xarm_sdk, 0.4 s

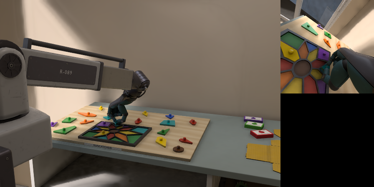R 671 67 31, -1 0 -100, 10 99 0, 0, tips 18 36 104, 19 58 104, 7 34 77, -8 30 70, -18 31 63. Base. Camera -396 -684 489, 83 49 -24, 51 -86 0
arm.set_servo_cartesian([670.9, 67.3, 31.2, 179.9, -0.4, 174.1])
arm.set_gripper_position(0)
arm.move_thumb(18.1, 35.7, 104.1)
arm.move_index(19.4, 58.4, 103.7)
arm.move_middle(6.9, 33.7, 77.4)
arm.move_ring(-8.4, 29.9, 70.3)
arm.move_little(-17.6, 31.0, 62.9)
base.move(0.0, 0.0, 0.0)

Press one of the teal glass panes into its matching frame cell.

arm.set_servo_cartesian([670.7, 67.2, 19.7, 179.8, -0.4, 174.1])
arm.set_gripper_position(4)
arm.move_thumb(17.7, 36.6, 102.3)
arm.move_index(19.0, 54.7, 102.3)
arm.move_middle(6.9, 33.8, 77.6)
arm.move_ring(-8.8, 29.8, 69.3)
arm.move_little(-17.0, 30.6, 62.9)
